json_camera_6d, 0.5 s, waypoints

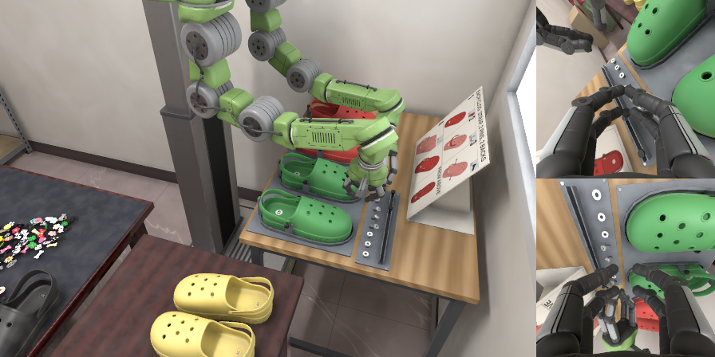R 261 36 1078, 10 51 86, -93 -26 26, 18, tips 18 -17 146, 18 17 146, -18 18 147, -18 -18 147. L 325 14 1178, -20 97 -13, -50 1 87, 0, tips 18 4 146, 18 -8 146, -18 -11 147, -18 14 147. Base. Camera 898, -3 -75 -66
{"right": {"position": [0.261, 0.036, 1.078], "rotation": [-0.356, 0.820, -0.448, -0.930, -0.261, 0.260], "gripper": 0.018, "thumb": [0.018, -0.017, 0.146], "index": [0.018, 0.017, 0.146], "middle": [-0.018, 0.018, 0.147], "ring": [-0.018, -0.018, 0.147]}, "left": {"position": [0.325, 0.014, 1.178], "rotation": [-0.844, -0.235, -0.482, -0.498, 0.013, 0.867], "gripper": 0.000, "thumb": [0.018, 0.004, 0.146], "index": [0.018, -0.008, 0.146], "middle": [-0.018, -0.011, 0.147], "ring": [-0.018, 0.014, 0.147]}, "base": [0.000, 0.000, 0.000]}

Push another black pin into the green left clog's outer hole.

{"right": {"position": [0.261, 0.035, 1.078], "rotation": [-0.356, 0.820, -0.449, -0.930, -0.261, 0.260], "gripper": 0.018, "thumb": [0.018, -0.017, 0.146], "index": [0.018, 0.016, 0.146], "middle": [-0.018, 0.019, 0.147], "ring": [-0.018, -0.018, 0.147]}, "left": {"position": [0.309, -0.018, 1.211], "rotation": [-0.955, -0.275, 0.113, 0.134, -0.059, 0.989], "gripper": 0.000, "thumb": [0.018, 0.002, 0.145], "index": [0.018, -0.005, 0.145], "middle": [-0.018, -0.005, 0.145], "ring": [-0.018, 0.008, 0.145]}, "base": [0.000, 0.000, 0.000]}
